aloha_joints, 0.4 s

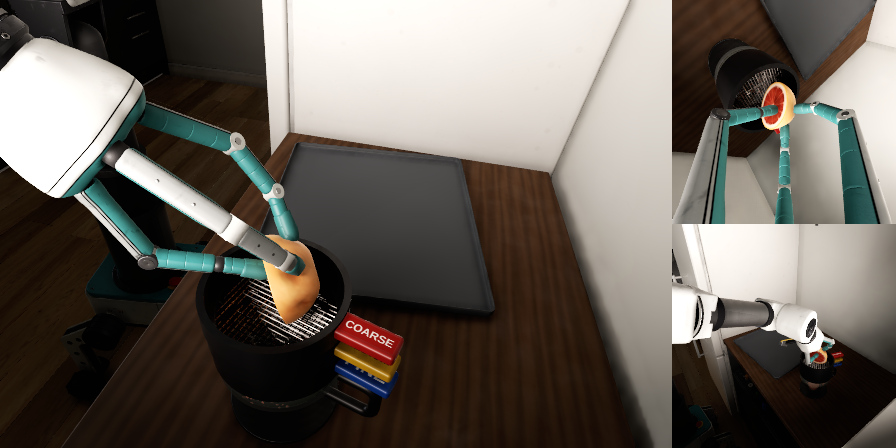R joints 48 109 -69 120 94 -24 -4, 489 -554 207, 66 18 -73, 71 19 68, 25, tips 0 -17 199, 18 11 199, -17 11 200. Torso joints 426. Base. Camera 541 -793 440, -2 77 -63, 100 7 5
[0.841, 1.902, -1.210, 2.090, 1.649, -0.414, -0.078, 0.15, 0.000, -0.017, 0.199, 0.018, 0.011, 0.199, -0.017, 0.011, 0.200, 0.426, 0.000, 0.000, 0.000]

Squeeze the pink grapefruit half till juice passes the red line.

[0.832, 1.897, -1.226, 2.086, 1.637, -0.391, -0.078, 0.34, 0.000, 0.027, 0.176, -0.035, -0.020, 0.166, 0.037, -0.021, 0.164, 0.426, 0.000, 0.000, 0.000]
